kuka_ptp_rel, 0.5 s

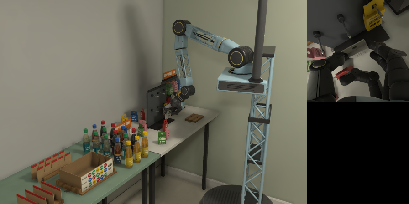R joints 20 67 9 131 11 -58 108, 593 -124 916, 59 -22 -78, -64 -72 -28, 57, tips 0 -37 176, 30 31 178, 0 44 178, -30 -25 119. Torso joints 783. Base. Camera -190 2467 1901, 32 -90 -31, -94 -33 0

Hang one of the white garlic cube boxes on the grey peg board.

PTP_REL {A1 -0.12, A2 -0.09, A3 -0.10, A4 -1.44, A5 0.34, A6 1.61, A7 -0.66}
GRIP(42.7)
